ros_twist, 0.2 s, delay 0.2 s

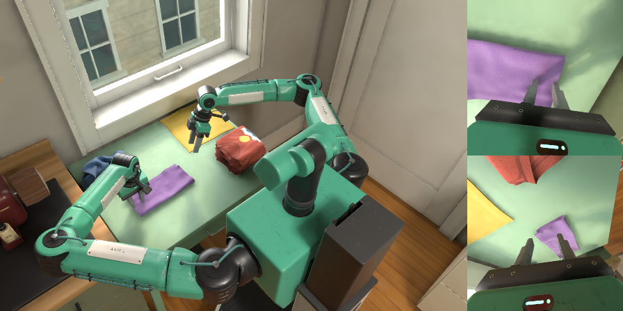R 608 -52 883, 0 38 -93, -94 31 13, 49. L 593 228 778, 0 0 -100, -3 100 0, 30. Base. Camera -248 470 1912, 51 -44 -74, -64 -77 1

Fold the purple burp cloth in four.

right_twist: {linear: {x: 0.000, y: 0.000, z: 0.000}, angular: {x: 0.00, y: 0.00, z: 0.00}}
right_gripper: {position: 0.049}
left_twist: {linear: {x: -0.002, y: -0.013, z: -0.001}, angular: {x: 0.00, y: 0.00, z: 0.02}}
left_gripper: {position: 0.018}
cmd_vel: {linear: {x: 0.000, y: 0.000}, angular: {z: 0.00}}
